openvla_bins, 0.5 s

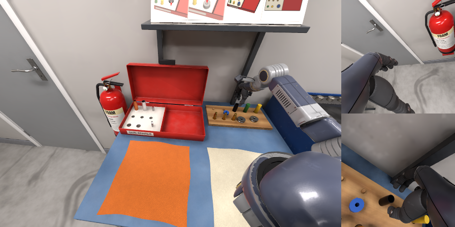R 374 -70 689, 0 74 67, 11 -67 74, 39, tips 15 20 125, 24 74 126, 6 74 125, -10 40 66, -21 39 59. L -480 -12 270, 0 74 67, 41 61 -68, 96, tips 15 12 123, 21 -106 124, 4 -106 125, -13 -107 122, -28 -104 102. Base. Head -24 42. Camera 1350, 0 -74 -67

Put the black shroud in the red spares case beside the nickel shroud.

128 144 143 128 128 128 105 128 128 128 128 128 128 128 128 128 128 128 128 128 128 128 128 128 128 128 128 128 255 128 128 128 128 128 128 128 128 128 128 128 128 128 128 128 128 128 128 128 128
